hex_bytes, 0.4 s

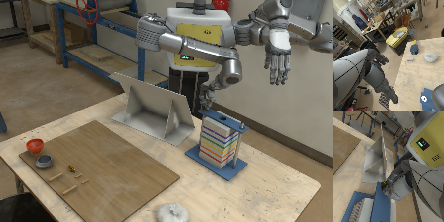R 212 702 1200, -1 100 0, -50 0 87, 9, tips 16 35 133, 19 61 136, 7 58 135, -11 47 60. L 383 440 998, 0 100 0, -2 0 100, 104, tips 9 10 133, 25 -112 135, 6 -113 135, -11 -113 131. Base. Camera 953, 3 52 85, 100 -6 0

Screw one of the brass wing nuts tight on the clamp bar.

7FC8007FE8077EEE13FFD8007FF80080481280B8008008008008008007FC8027FF8008008000008008008008008008008008008008008008007FF801803
